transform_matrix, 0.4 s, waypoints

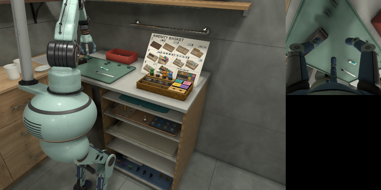R 495 354 919, 5 0 -100, 18 -98 1, 72, tips 0 -44 147, 38 22 147, -37 22 147. Base. Camera -613 -718 1390, 77 40 -50, 47 -88 2
matrix: 0.983 0.177 0.051 0.495 0.177 -0.984 0.004 0.354 0.051 0.005 -0.999 0.919; gripper: 0.072; thumb: 0.000 -0.044 0.147; index: 0.038 0.022 0.147; middle: -0.037 0.022 0.147
base: 0.000 0.000 0.000

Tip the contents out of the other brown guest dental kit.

matrix: 0.979 -0.202 -0.009 0.431 -0.202 -0.979 0.001 0.400 -0.009 0.001 -1.000 0.914; index: 0.037 0.023 0.146; middle: -0.037 0.023 0.146
